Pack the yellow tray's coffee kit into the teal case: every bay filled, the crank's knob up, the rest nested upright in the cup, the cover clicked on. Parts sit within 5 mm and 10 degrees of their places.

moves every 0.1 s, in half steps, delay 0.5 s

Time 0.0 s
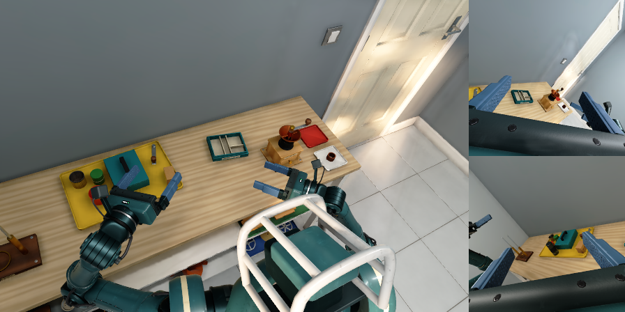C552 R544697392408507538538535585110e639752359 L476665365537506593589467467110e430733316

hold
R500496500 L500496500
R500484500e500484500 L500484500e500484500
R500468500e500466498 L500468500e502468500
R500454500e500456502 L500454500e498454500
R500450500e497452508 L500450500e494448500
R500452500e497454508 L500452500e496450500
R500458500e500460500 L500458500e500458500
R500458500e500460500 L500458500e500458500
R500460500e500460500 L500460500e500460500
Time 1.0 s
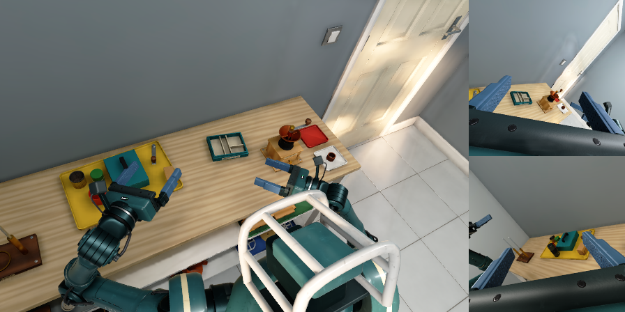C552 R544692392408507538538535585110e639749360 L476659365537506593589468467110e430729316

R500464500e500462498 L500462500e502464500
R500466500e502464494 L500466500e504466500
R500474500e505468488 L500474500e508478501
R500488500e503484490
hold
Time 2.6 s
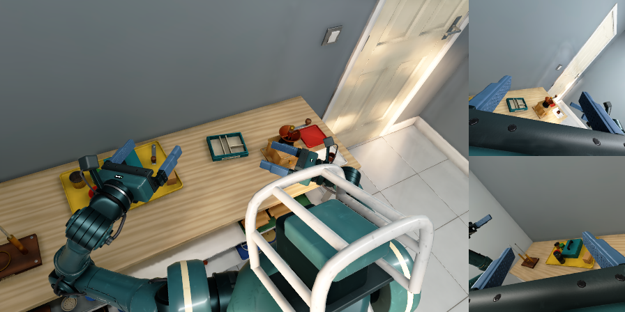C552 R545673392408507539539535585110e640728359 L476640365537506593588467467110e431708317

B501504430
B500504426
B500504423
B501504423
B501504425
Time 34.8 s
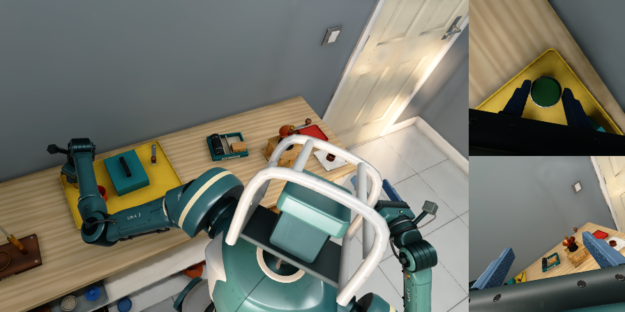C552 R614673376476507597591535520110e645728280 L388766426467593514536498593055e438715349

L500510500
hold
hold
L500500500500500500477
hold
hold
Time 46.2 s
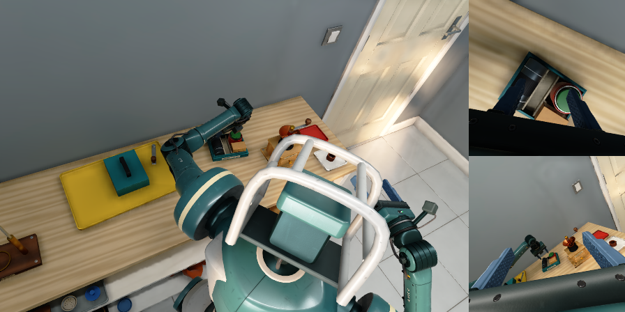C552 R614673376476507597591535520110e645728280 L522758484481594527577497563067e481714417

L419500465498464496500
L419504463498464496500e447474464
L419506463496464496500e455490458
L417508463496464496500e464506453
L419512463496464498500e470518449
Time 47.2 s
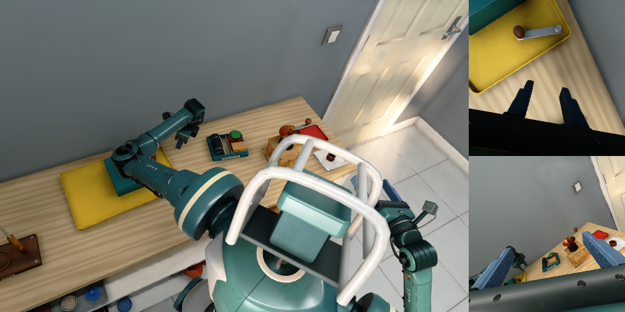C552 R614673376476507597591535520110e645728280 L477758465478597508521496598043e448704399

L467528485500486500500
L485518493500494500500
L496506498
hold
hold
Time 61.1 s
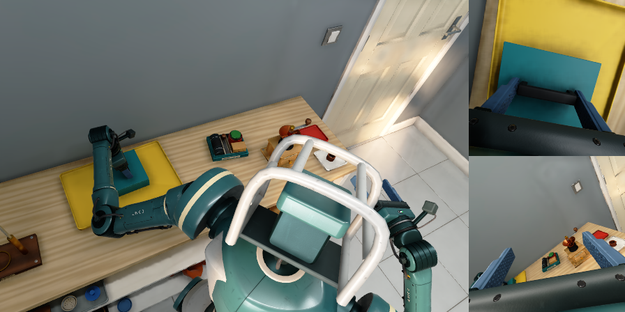C552 R614673376476507597591535520110e645728280 L431766438522597515550502413084e441720357

L577464538500470500500e516520523
L591472546500466500500e519520532
L593472544500466498500
L593472544500464498500
L593474544500464500500
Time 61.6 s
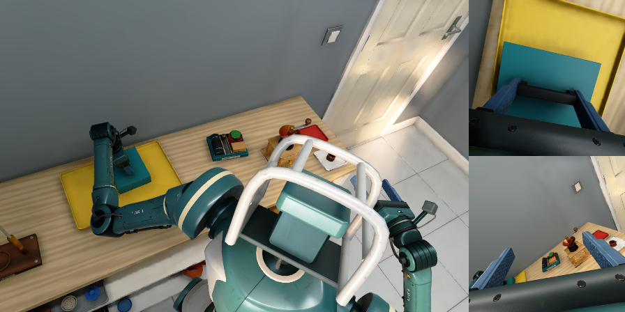C552 R614673376476508597591535520110e645728280 L434761439521597515553502415084e441719358

L593476544500464500500
L591478546502464498500e507488557
L591482546502464498500e507482561
L593486544500464498500
L593488544500464498500
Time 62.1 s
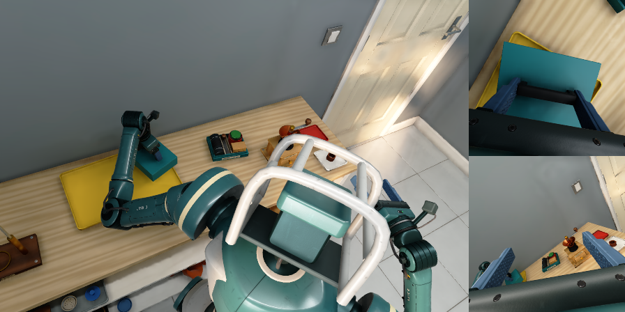C552 R614673375476507597591535520110e645728280 L457752450516597521576501436084e446724366

L593490544500464500500
L593494544500464498500e532474577
L593496544500464498500e534466575
L591500542500464498500e552480573
L593500542502464498500e569488568
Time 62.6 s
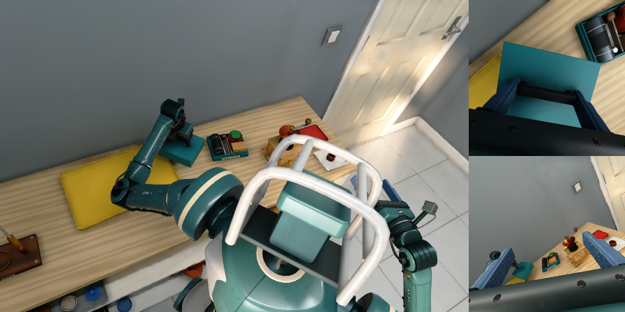C552 R614673375476508597591535520110e645728280 L483747461509597525594500465084e450721383

L593500542500464498500e577492563
L587500541500466498500e580488557
L570508532502476498500e561488541
L547512520502484500500e538490525
L523510508e519496512
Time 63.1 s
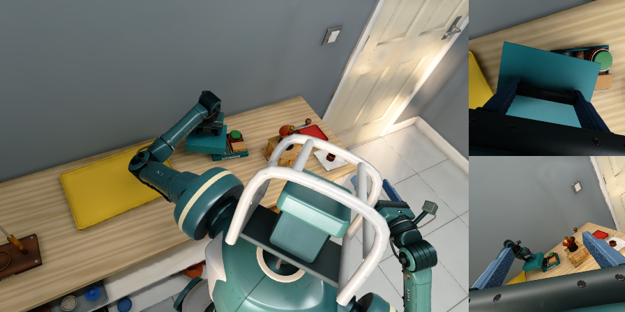C552 R614673376476507597591535520110e645728280 L507745473500597525600500499084e461715404

hold
hold
hold
L500522500498500498500
L500544498
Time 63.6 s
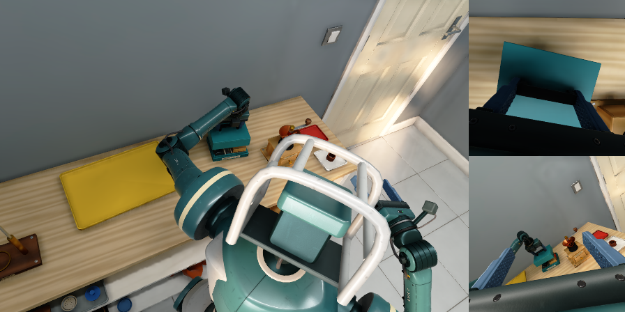C552 R614673376476508597591535520110e645728280 L527747482494597525596500526084e478712417

L502548498498500500500
L500540500
L500524500
hold
hold
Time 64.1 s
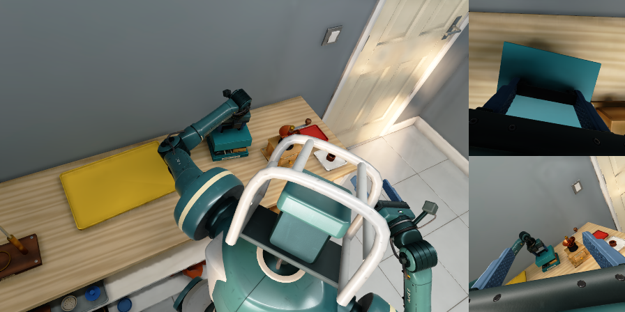C552 R614673375476507597591535520110e645728280 L528750482495597524596499527084e479713417

hold
L500502500
L500508500
L500510500
L500512500
L500518500
L500524498
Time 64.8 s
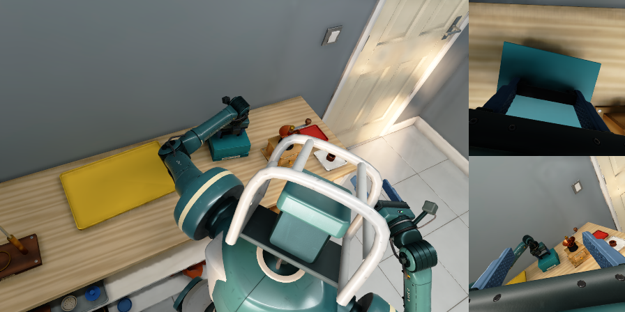C552 R614673376476507597591535520110e645728280 L528758482494597524596499527084e479715415

L500532498
L500542500498500500500
L500542500
L500540500
L500528500
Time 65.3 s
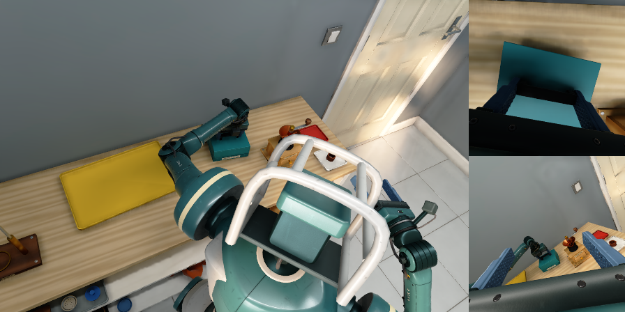C552 R614673375476507597591535520110e645728280 L528760482494597524596499527084e480716415

L500514500
L500500500
L500490500
L502488500
hold
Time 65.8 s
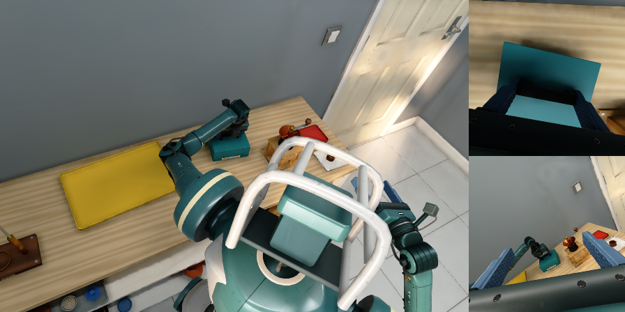C552 R614673374476507597591535520110e645728280 L528761482494597525596499527084e480716415

hold
hold
L498496500
L498502500502500500519
L500504498
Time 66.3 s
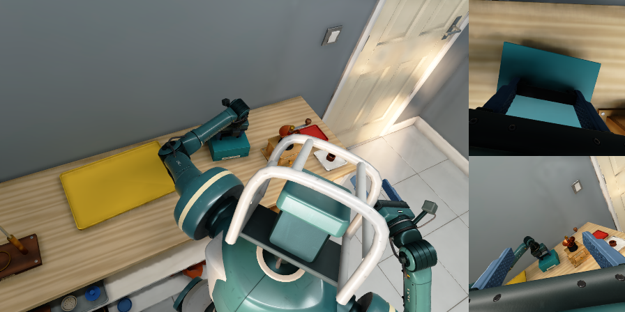C552 R614673376476508597591535520110e645728280 L528761482494597524596499527084e479716415

hold
hold
L500498498
L500476500
L498450500
L491428491
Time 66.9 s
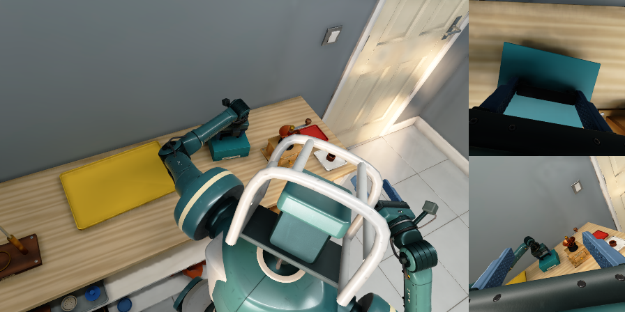C552 R614673375476507597591535520110e645728280 L528760482494597524596499527093e479716415

L482420480e478478504
L468426469e460472497
L459442463e440454493
L463458467e445454491
L474474476e464470493
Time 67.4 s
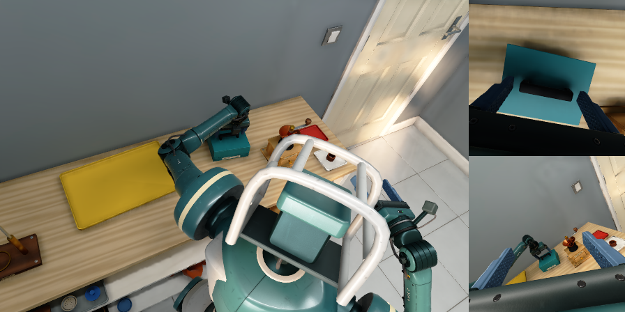C552 R614673376476507597591535520110e645728280 L528755482494597524596499527103e479714416

L489488487
L496498496
hold
hold
hold
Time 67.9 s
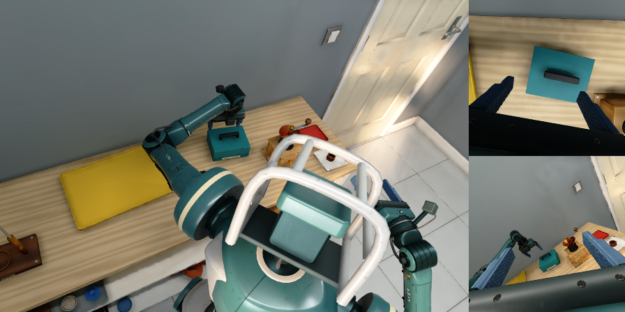C552 R614673375476507597591535520110e645728280 L520737474494597525596499527103e467704415

hold
hold
hold
hold
hold
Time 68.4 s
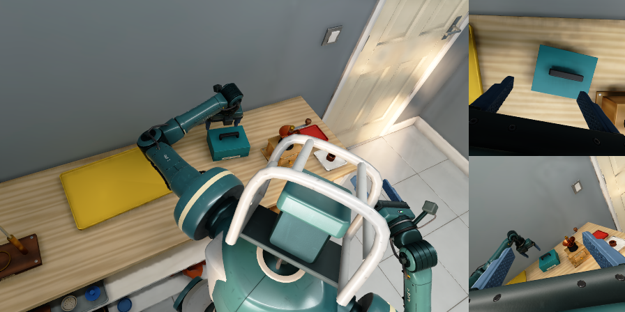C552 R614673376476507597591535520110e645728280 L518736473494597524596499527103e464703415

hold
hold
hold
hold
hold
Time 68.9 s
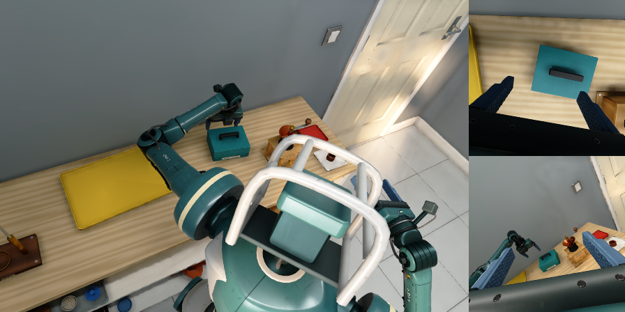C552 R614673376476507597591535520110e645728280 L518736473494597524596499527103e464703415

done
